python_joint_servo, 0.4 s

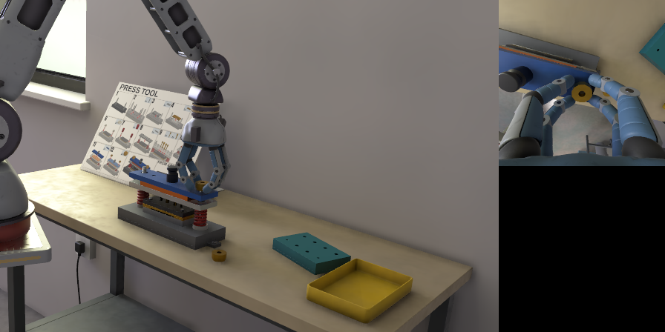R joints 0 19 123 -1 36 50, 730 0 934, 2 -1 -100, 65 -76 2, 20, tips 18 -18 147, 18 18 147, -18 18 147, -18 -19 147. Torso joints 395. Camera 214 -1160 1308, 46 85 -25, 89 -46 8
arm.servo_j([-0.003, 0.339, 2.153, -0.009, 0.632, 0.877])
arm.gripper.move(0.020)
arm.move_thumb(0.018, -0.018, 0.147)
arm.move_index(0.018, 0.018, 0.147)
arm.move_middle(-0.018, 0.018, 0.147)
arm.move_ring(-0.018, -0.019, 0.147)
torso.move(0.395)

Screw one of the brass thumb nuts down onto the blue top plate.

arm.servo_j([0.007, 0.337, 2.151, 0.018, 0.639, -0.010])
arm.move_thumb(0.018, -0.019, 0.147)
